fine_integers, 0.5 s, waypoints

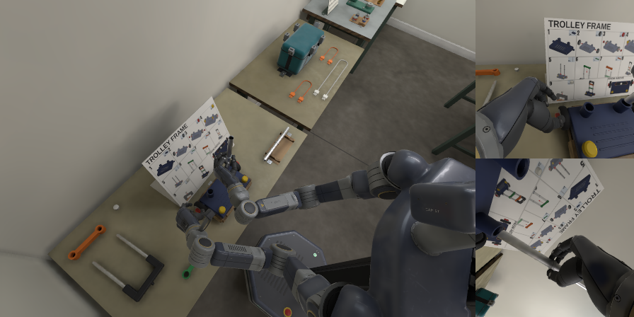R 566 -61 238, 36 -93 -5, 93 36 -2, 17, tips 15 31 124, 23 64 126, 6 63 125, -10 43 56, -22 42 51. L 562 152 131, 11 -63 -77, -98 -18 0, 24, tips 15 -20 124, 15 -74 125, 6 -44 74, -10 -40 66, -22 -39 60. Base. Camera 345 329 1016, 21 -45 -87, -81 -57 10
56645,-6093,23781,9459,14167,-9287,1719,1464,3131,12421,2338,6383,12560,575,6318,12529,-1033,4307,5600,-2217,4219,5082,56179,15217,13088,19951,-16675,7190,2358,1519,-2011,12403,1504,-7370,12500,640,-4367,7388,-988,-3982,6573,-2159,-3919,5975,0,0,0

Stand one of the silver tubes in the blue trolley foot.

56690,-6137,23060,9572,14335,-9211,240,1456,4141,12127,2277,5917,12442,558,5776,12336,-1066,4254,5581,-2179,4219,5072,56185,15074,13013,19956,-16681,7178,2321,1531,-1994,12404,1492,-7374,12496,637,-4329,7353,-992,-3972,6569,-2139,-3921,5982,2,9,4
